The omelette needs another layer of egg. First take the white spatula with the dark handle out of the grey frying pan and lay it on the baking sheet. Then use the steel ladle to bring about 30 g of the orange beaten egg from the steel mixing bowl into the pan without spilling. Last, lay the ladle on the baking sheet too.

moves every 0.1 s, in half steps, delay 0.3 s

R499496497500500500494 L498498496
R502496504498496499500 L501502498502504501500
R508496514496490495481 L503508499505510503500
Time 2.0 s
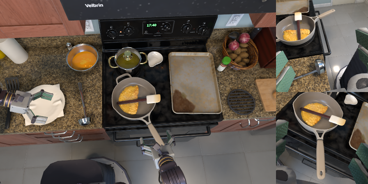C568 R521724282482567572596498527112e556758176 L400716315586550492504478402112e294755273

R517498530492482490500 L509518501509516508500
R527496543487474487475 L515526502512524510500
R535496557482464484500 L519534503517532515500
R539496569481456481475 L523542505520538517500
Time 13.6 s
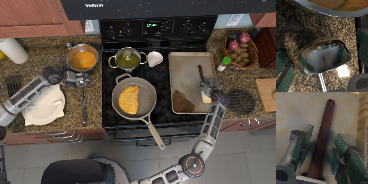C568 R612784383493566575600500509042e564741252 L411786383545586525585451518112e320742292

R492450490 L478456486
R489412484 L464430478
R483388478 L455414474500500500485
R464380475500498500500 L450402483505498503500
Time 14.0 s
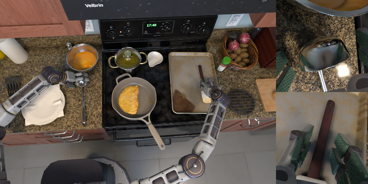C568 R611780382493566574600500509043e565739251 L409782382544586525585451518112e317740291

R439390473500494500500 L452402498512498507460
R412418475498492499500 L458412526520496513461
R392446477497490501500 L463422548530494516462
R375466478497486501500 L462436568535494520500
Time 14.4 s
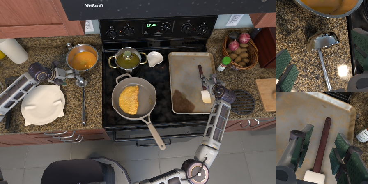C568 R604756377492566575599500510043e567735243 L399763380542586529586452517085e310733287

R366476477497486501497 L458452585537494523494
R358482477497486501500 L457472591536492522500
R358484477497484501500 L458486589535492520500
R357486476497484501500 L467496571528494515500
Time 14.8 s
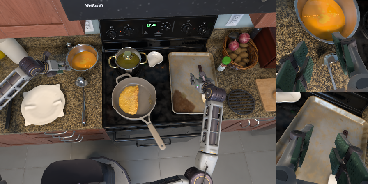C568 R579748373488568573598499518040e569735234 L392750394529581551592461510046e313725288

R359486476497486501500 L476496549520496510500
R358488474497488501500 L487496525511498505500
R361488474499488502500 L493498507
R358490474499490502500
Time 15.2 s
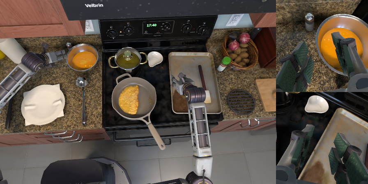C568 R550745368481569570596499527040e570735231 L385748410518573566595470507046e317725290

R361494474499492502500
R359496473
R361498474499498502500e490492546 Le508502503
R362500472e485490554
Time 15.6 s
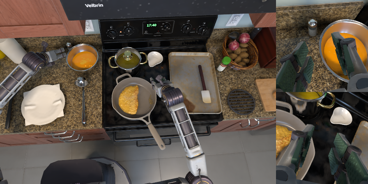C568 R521744363477569568594499533040e569735234 L385748411517571568595471507046e318725290

R354500470499502502500e481484564
R353506467500504500500e477490575
R363506470500506500500e472488579
R364512469502506501500
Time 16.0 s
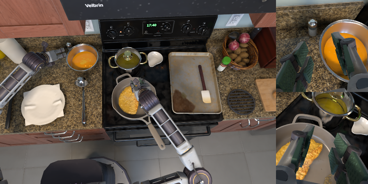C568 R492745358477570568594500533040e567733244 L385748411517571568595471507046e318725290

R365510470502508501500
R368512469502510501500
R373510470502510501500e427478601
R379512471502510501500
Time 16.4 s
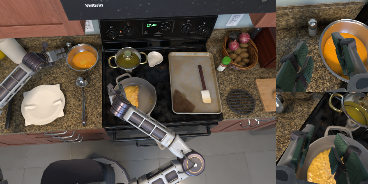C568 R463748352480569570596499528040e559730262 L385748411517571568595471507046e318725290

R385512473502508501500e412472587
R389516473500508500500e407474581
R396518475500510500500e401482575
R408522478502510501500e407490562
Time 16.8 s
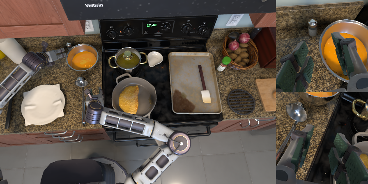C568 R438751346485568571598500520040e543725282 L385748411517571568595471507046e318725290

R432518484502508501500
R458510488500506500500
R481504493
hold
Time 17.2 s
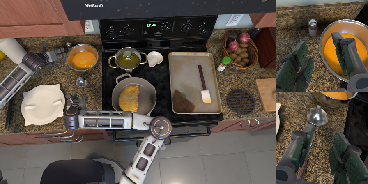C568 R419755343491568573599499513040e524722295 L384748411517571568595471507046e318725290

hold
hold
hold
hold
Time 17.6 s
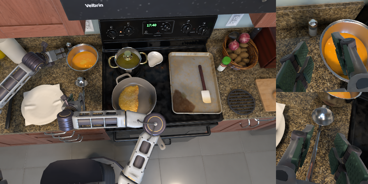C568 R416756342492568573599499512040e521722297 L384748411517571568595471507046e318725290

hold
R503498499
hold
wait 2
R500518496 L501510506
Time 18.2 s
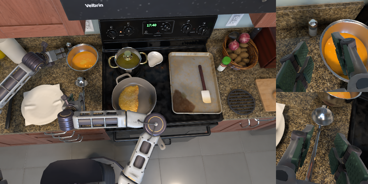C568 R416756342492568573599499512040e521722297 L384748411517571568595471507046e318725290

R501546494 L505526515
R501576494500498500500 L507546526
R503594492 L509556531
R503598492500498500500e505540503 L506556528
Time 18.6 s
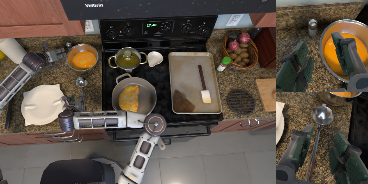C568 R416761342492568573599499512040e522724297 L385751413517571568595471507046e319726291

R500588493 L505548518
R500564493502498501500 L503538511
R499542494 L502538508
R501528498 L500534507
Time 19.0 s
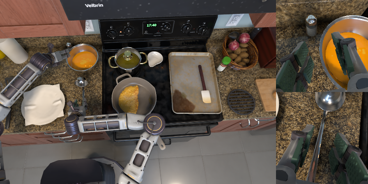C568 R417781341491568572599500513040e522732298 L386763419517571568595471507046e324731293

R501522498 L502528504
L502516501
R501506498498500499500
hold
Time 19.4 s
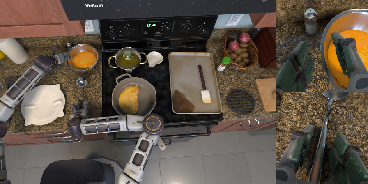C568 R417788341490568573599500514040e522736298 L387771421517571568595471507046e326735294

hold
R499506497499500497490 L499496497500500500460
R501504498499500497490 L499496497500500500460
R501504498499500497462 L499496497500500500460
